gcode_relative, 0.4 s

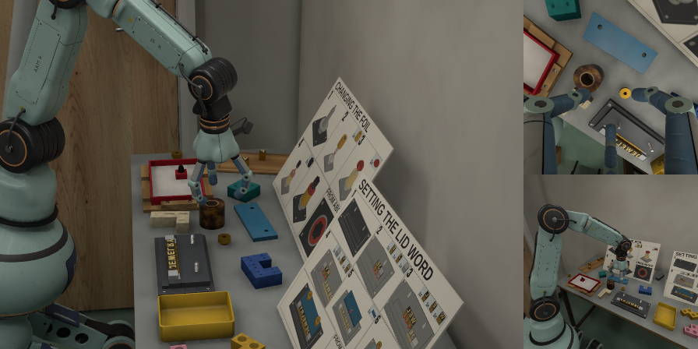R 356 -187 108, 4 11 -99, 13 -99 -10, 68, tips 0 -42 144, 36 21 144, -36 21 144. Base. Camera 182 -1805 901, 15 89 -42, 99 -16 1

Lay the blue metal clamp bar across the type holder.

G91 G1 X65.9 Y50.5 Z-12.5 A5.2 B3.6 C0.5 S67.5
